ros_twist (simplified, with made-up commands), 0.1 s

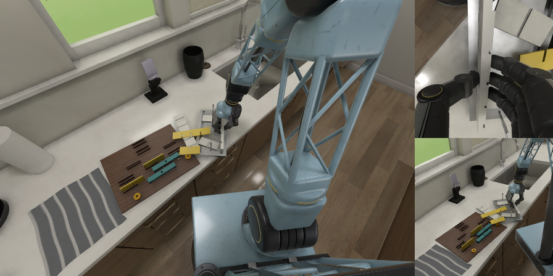R 538 59 978, 2 14 -99, 17 98 14, 8, tips 0 -17 175, 30 14 177, 0 14 177, -30 14 178. Camera 10 196 1678, 55 -6 -83, -11 -99 0

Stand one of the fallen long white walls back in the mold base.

twist: {linear: {x: 0.001, y: 0.002, z: -0.025}, angular: {x: 0.00, y: 0.00, z: 0.00}}
gripper: {position: 0.000}
thumb: {thumb_x: 0.000, thumb_y: 0.000, thumb_z: 0.000}
index: {index_x: 0.000, index_y: 0.000, index_z: 0.000}
middle: {middle_x: 0.000, middle_y: 0.000, middle_z: 0.000}
ring: {ring_x: 0.000, ring_y: 0.000, ring_z: 0.000}
